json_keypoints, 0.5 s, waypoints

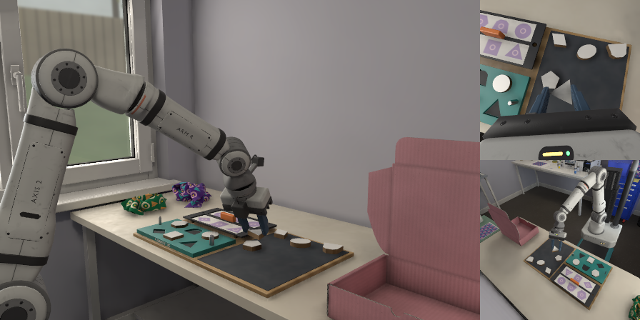R 589 -130 80, 48 10 -87, 21 -98 1, 42. Camera -224 -756 417, 76 63 -16, 64 -77 -1
{"arm": {"points": [530.8, -141.8, 184.6, 582.2, -99.9, 79.9, 595.1, -160.9, 80.3]}}

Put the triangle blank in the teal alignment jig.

{"arm": {"points": [476.3, -11.3, 183.5, 521.6, 35.7, 78.7, 541.7, -18.5, 79.0]}}
